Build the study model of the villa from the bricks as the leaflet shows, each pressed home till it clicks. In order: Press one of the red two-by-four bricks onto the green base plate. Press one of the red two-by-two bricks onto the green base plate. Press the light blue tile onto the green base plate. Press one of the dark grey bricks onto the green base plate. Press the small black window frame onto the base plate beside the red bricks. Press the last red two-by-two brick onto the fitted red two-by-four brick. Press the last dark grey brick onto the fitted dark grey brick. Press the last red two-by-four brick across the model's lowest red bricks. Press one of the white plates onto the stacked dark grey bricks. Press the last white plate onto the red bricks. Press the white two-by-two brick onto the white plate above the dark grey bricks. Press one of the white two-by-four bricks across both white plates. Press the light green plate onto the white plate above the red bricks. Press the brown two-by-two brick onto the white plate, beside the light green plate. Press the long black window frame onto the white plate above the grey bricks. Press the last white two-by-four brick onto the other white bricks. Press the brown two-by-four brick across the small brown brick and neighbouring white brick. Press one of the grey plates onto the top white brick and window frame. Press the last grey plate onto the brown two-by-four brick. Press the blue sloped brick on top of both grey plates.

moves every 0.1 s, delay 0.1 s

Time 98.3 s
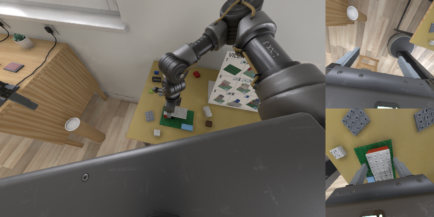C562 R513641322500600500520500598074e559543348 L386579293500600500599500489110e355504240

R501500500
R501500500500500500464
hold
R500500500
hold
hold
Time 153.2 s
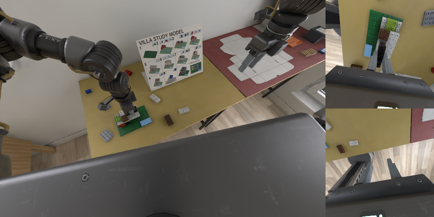C562 R583580338499600500589501545041e634505304 L463628312499600500454499589015e408534314

L501504499
hold
hold
hold
L500510500e504505501
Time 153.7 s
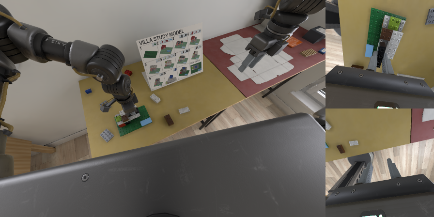C562 R584580338499600500589501545041e634505304 L463629312500600500455500589015e408535314

L499520500500501501500
L499518500
L499510500
L498504499
L498502498
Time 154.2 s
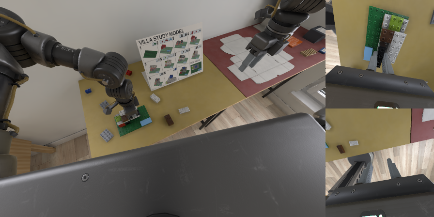C562 R584580338499600500589501545041e634505304 L463636312499600500456499590015e410539315

L498501499
L499502500
L500501500
hold
hold
hold
